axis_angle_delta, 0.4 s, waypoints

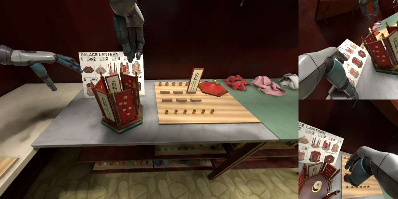R 661 50 329, 3 0 -100, 92 -39 3, 18, tips 21 39 153, 33 78 155, 10 78 155. L 725 396 207, 26 -24 -94, -66 66 -35, 119, tips 22 14 152, 30 -130 154, 6 -130 154. Base. Head -1 39. Camera 266 -2 433, 78 -2 -63, -2 -100 0

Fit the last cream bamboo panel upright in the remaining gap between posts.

right position: 6.9 -13.2 -0.3; rotation: -0.06 -0.09 0.99 7.1; gripper: 1.9; thumb: 0.0 0.0 0.0; index: 0.0 0.0 0.0; middle: 0.0 0.0 0.0
left position: 0.0 0.0 0.0; rotation: 0.29 0.94 0.20 0.2
base: 0.0 0.0 0.0
